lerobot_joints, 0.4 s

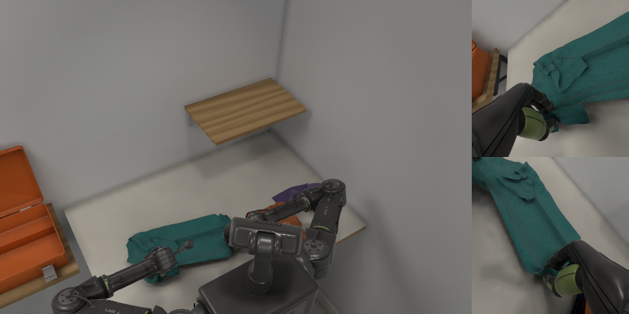R joints 78 57 -97 138 43 -74 75, 355 -152 35, -12 -2 -99, 96 24 -12, 0, tips 16 43 122, 21 57 125, 4 59 125, -12 54 121, -28 56 109. L joints 83 46 -98 133 47 -87 97, 385 137 49, -12 -2 -99, -99 -12 12, 1, tips 17 -42 122, 21 -58 125, 4 -57 124, -13 -54 121, -28 -56 109. Torso joints 365. Base. Camera -413 401 1429, 59 -41 -70, -54 -84 5
{"right_j1.pos": 77.8, "right_j2.pos": 56.6, "right_j3.pos": -97.3, "right_j4.pos": 138.4, "right_j5.pos": 43.2, "right_j6.pos": -73.8, "right_j7.pos": 75.1, "right_grip.pos": 0, "right_thumb_x.pos": 16.2, "right_thumb_y.pos": 43.0, "right_thumb_z.pos": 122.0, "right_index_x.pos": 20.9, "right_index_y.pos": 57.4, "right_index_z.pos": 124.9, "right_middle_x.pos": 4.1, "right_middle_y.pos": 59.0, "right_middle_z.pos": 124.9, "right_ring_x.pos": -12.2, "right_ring_y.pos": 54.1, "right_ring_z.pos": 121.2, "right_little_x.pos": -27.5, "right_little_y.pos": 56.0, "right_little_z.pos": 109.1, "left_j1.pos": 82.6, "left_j2.pos": 46.1, "left_j3.pos": -97.8, "left_j4.pos": 133.0, "left_j5.pos": 47.1, "left_j6.pos": -86.9, "left_j7.pos": 97.5, "left_grip.pos": 1, "left_thumb_x.pos": 16.6, "left_thumb_y.pos": -42.2, "left_thumb_z.pos": 121.9, "left_index_x.pos": 21.0, "left_index_y.pos": -58.2, "left_index_z.pos": 124.7, "left_middle_x.pos": 3.8, "left_middle_y.pos": -57.2, "left_middle_z.pos": 124.1, "left_ring_x.pos": -12.6, "left_ring_y.pos": -53.9, "left_ring_z.pos": 121.3, "left_little_x.pos": -27.9, "left_little_y.pos": -55.7, "left_little_z.pos": 109.2, "t1.pos": 364.9, "forward.pos": 0.0, "left.pos": 0.0, "turn_left.pos": 0.0}

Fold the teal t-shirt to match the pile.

{"right_j1.pos": 81.1, "right_j2.pos": 52.6, "right_j3.pos": -93.7, "right_j4.pos": 132.5, "right_j5.pos": 56.3, "right_j6.pos": -80.4, "right_j7.pos": 78.7, "right_grip.pos": 0, "right_thumb_x.pos": 17.3, "right_thumb_y.pos": 55.3, "right_thumb_z.pos": 116.9, "right_index_x.pos": 20.4, "right_index_y.pos": 47.9, "right_index_z.pos": 121.4, "right_middle_x.pos": 3.8, "right_middle_y.pos": 55.6, "right_middle_z.pos": 123.3, "right_ring_x.pos": -12.2, "right_ring_y.pos": 53.6, "right_ring_z.pos": 121.2, "right_little_x.pos": -27.5, "right_little_y.pos": 55.0, "right_little_z.pos": 109.1, "left_j1.pos": 87.1, "left_j2.pos": 45.3, "left_j3.pos": -94.5, "left_j4.pos": 124.2, "left_j5.pos": 61.8, "left_j6.pos": -82.1, "left_j7.pos": 83.2, "left_grip.pos": 1, "left_thumb_x.pos": 17.5, "left_thumb_y.pos": -54.1, "left_thumb_z.pos": 117.0, "left_index_x.pos": 20.0, "left_index_y.pos": -49.6, "left_index_z.pos": 121.3, "left_middle_x.pos": 4.2, "left_middle_y.pos": -54.5, "left_middle_z.pos": 122.9, "left_ring_x.pos": -12.6, "left_ring_y.pos": -54.2, "left_ring_z.pos": 121.3, "left_little_x.pos": -27.8, "left_little_y.pos": -55.6, "left_little_z.pos": 109.3, "t1.pos": 363.8, "forward.pos": -0.1, "left.pos": 0.1, "turn_left.pos": 0.0}
